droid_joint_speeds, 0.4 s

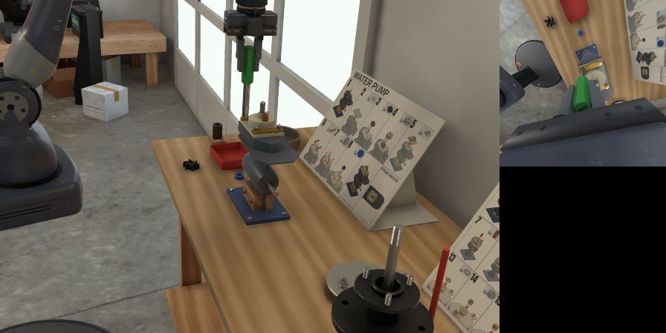R joints 14 33 60 0 88 -88, 551 -123 344, -2 0 -100, 96 -28 -2, 25. Torso joints 501. Base. Camera -101 -1210 700, 47 77 -43, 86 -51 4

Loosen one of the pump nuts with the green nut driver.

[0.00, -0.01, 0.01, 0.00, -0.01, -2.22, 1.00, 0.000, 0.000, 0.000, 0.000]
